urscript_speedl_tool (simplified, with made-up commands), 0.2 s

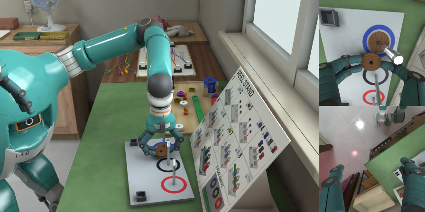R -353 348 617, 0 100 0, 54 0 84, 126, tips 0 -75 146, 12 74 147, -12 74 147. L -3 603 852, 1 100 5, 99 -2 15, 38, tips 0 27 129, 12 -27 131, -12 -27 131. Base. Camera 628, -1 46 89, 100 2 0

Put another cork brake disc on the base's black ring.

right: speedl(in_tool([0.000, 0.000, 0.000, 0.00, 0.00, 0.00]), a=5)
right: rq_move(0)
right: set_thumb([0.000, 0.000, 0.000])
right: set_index([0.000, 0.000, 0.000])
right: set_middle([0.000, 0.000, 0.000])
left: speedl(in_tool([0.009, 0.002, -0.141, 0.00, 0.00, 0.00]), a=5)
left: rq_move(209)
left: set_thumb([0.000, 0.000, 0.000])
left: set_index([0.000, 0.000, 0.000])
left: set_middle([0.000, 0.000, 0.000])
set_base([0.000, 0.000, 0.00])
